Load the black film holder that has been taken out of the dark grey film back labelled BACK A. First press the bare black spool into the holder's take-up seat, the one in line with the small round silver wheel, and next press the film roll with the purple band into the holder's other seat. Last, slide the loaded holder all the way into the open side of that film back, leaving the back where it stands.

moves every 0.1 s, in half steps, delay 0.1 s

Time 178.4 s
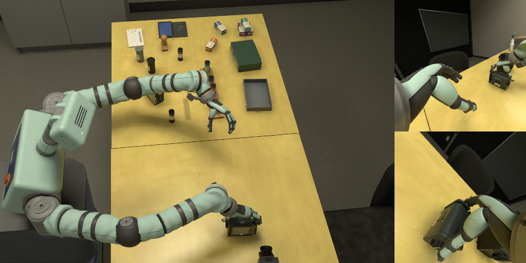C553 R547866425502600497600498499081t513479598i518600598m503598601e455821394 L529833501501574432404521521062t513498605i517424606m503424605e443838556

R493492499500496496500t500505503m500502499
R492492498500496496500t500506503
Rt500507503
Rt500508503
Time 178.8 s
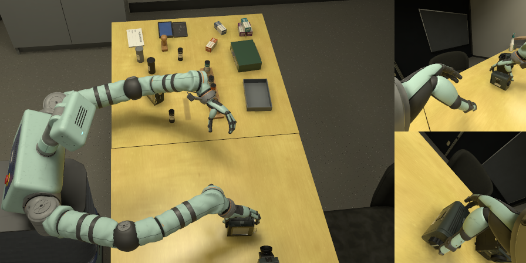C553 R546865425506600497600495503081t513486602i518605594m503596602e453820390 L529833501501574432404521521062t513498605i517424606m503424605e443837556

hold
Rt500501500m500498500
Rt500505501i500497502m500496501
Rt500513503i499493504m500494502
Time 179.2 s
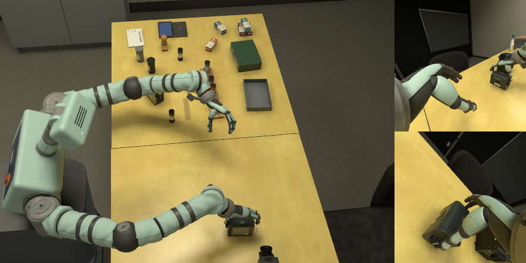C553 R546865425505600497600495503081t513490603i518605594m503596602e453820391 L529833501501574432404521521062t513498605i517424606m503424605e443838556

Rt500521503i499489505m500492502
Rt500519503i499491504
Rt500515502i500494503m500491502
Ri500496502m501489502
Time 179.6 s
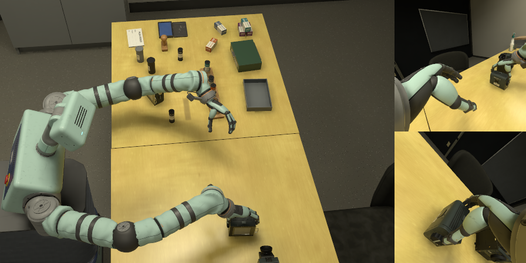C553 R546865425505600497600495503081t513499605i517596598m503595603e453820391 L529833501501574432404521521062t513498605i517424606m503424605e443838556

Rm501488502
Ri500495502
Rt500517501i500491503m500484503
hold
Ri500492503
Ri500493503
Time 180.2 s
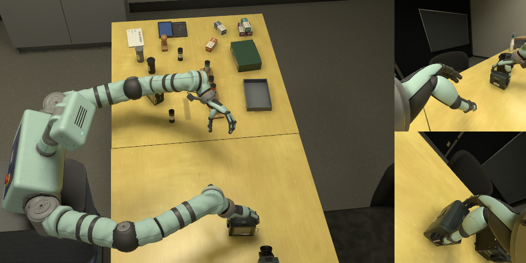C553 R546865425505600497600495503081t513498605i517595599m503594603e454820391 L529833501501574432404521521062t513498605i517424606m503424605e443838556

Rt499518502
hold
hold
hold
hold
Rm501485502
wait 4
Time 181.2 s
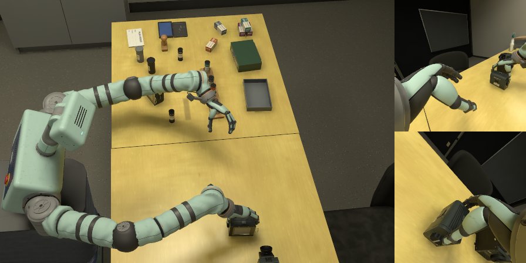C553 R546865425506600497600495503081t513498606i517595600m503594604e453820391 L529833501501574432404521521062t513498605i517424606m503424605e443838556

hold
hold
Ri500494502
hold
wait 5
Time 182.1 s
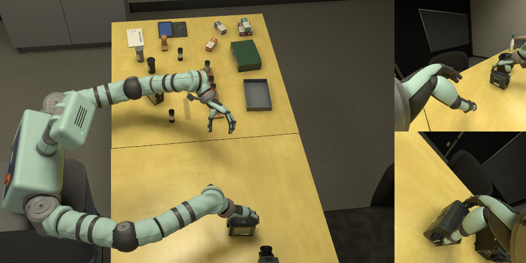C553 R546865425506600497600495503081t513498606i517595599m503594604e453820391 L529833501501574432404521521062t513498605i517424606m503424605e443838556

hold
hold
hold
hold
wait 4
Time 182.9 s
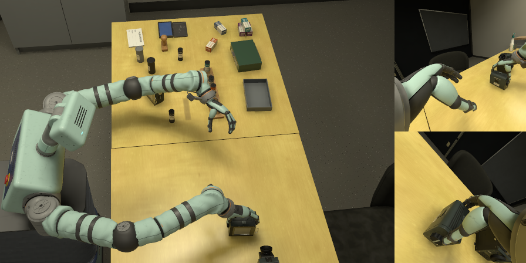C553 R546865425506600497600495503081t513498606i517595599m503594604e453820391 L529833501501574432404521521062t513498605i517424606m503424605e443838556

hold
hold
hold
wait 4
R496498502500502500500
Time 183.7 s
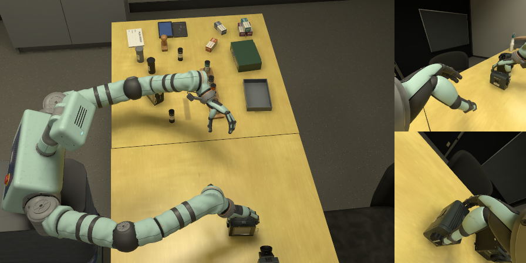C553 R546865425506600497600495503081t513498606i517595599m503594604e453820391 L529833501501574432404521521062t513498605i517424606m503424605e443838556

R499498503500506500500
R500498504500510500500t499518502m501484503
R500496504500512500500
R501496506500514500500
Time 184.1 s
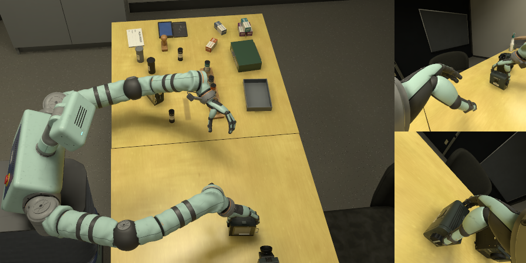C553 R546865425505600497600495497081t512497605i517595600m503594604e454820393 L529833501501574432404521521062t513498605i517424606m503424605e443838556

R501496506500516500500i500495502m500485502
R499496507500518500500t501519502
R501498506499518498500
R499498507500516500500
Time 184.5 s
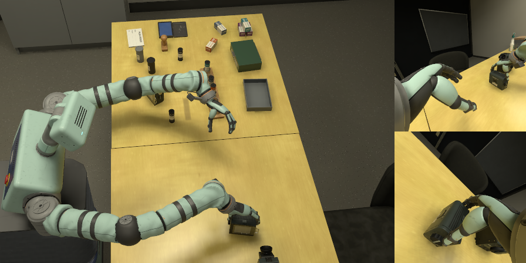C553 R547865426505600496599495486081t512497605i518595600m503594604e455819396 L529833501501574432404521521062t513498605i517424606m503424605e443838556

R499498507500514500500
R500498504500510500500
hold
R498500501500502500500
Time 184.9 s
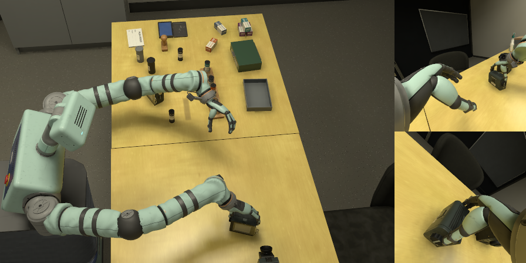C553 R548865428505600496597495476081t513498606i517595600m503594604e456819400 L529833501501574432404521521062t513498605i517424606m503424605e443838556

hold
hold
hold
hold
hold
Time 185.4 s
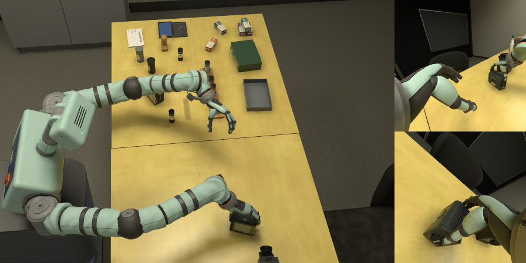C553 R548865428505600496597494475081t513497605i517595600m503594604e456819400 L529833501501574432404521521062t513498605i517424606m503424605e443838556

hold
hold
hold
hold
Rm501485502
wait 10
Rt500516502i500496502m501487502
Rt500506501i500498501m500495501
Rt500499500i500500499m500501500
Ri500501499m500501499
R496498500t500499500i500502499m500502499
Rt500499500i500503499m500502499
Rt500497499i500505497m500504497
Rt500485493i500510493m500507494
Rt500483491m500505495
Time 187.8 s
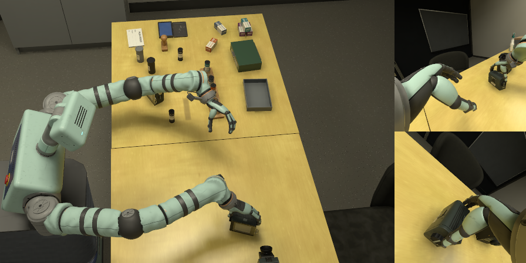C553 R548865428504600496597495475081t513493604i517600597m503599601e456819400 L529833501501574432404521521062t513498605i517424606m503424605e443838556

Rt499487493i500505496m501502497
Ri500501500m501500500
Rt500498499i500498502
Ri500497503
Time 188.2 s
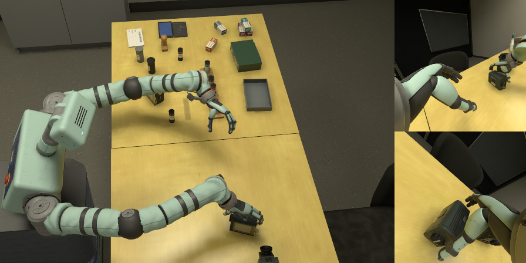C553 R548865428505600496597495475081t512478597i517607592m504602598e456819400 L529833501501574432404521521062t513498605i517424606m503424605e443837556

Rt501500500i500496503
Ri500496503
R496492500
R496486500
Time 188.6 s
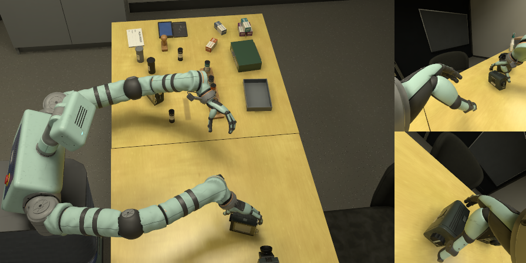C553 R548865428504600496597495475081t513477596i517602596m504602598e456819400 L529833501501574432404521521062t513498605i517424606m503424605e443838556

R496476500
R495466498
R486456496498500496500
R476452493498500492500
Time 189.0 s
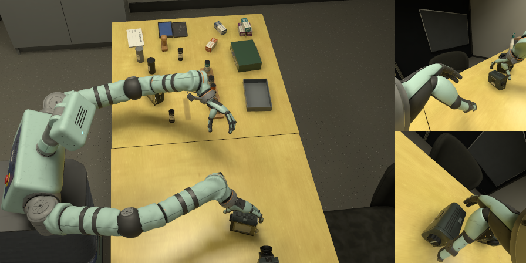C553 R548861428505600496597495475081t513477597i517601597m504602598e456817401 L529833501501574432404521521062t513498605i517424606m503424605e443837556

R460450485497500486500
R443448479496500480500
R428450473493500474500
R421450473492498473500
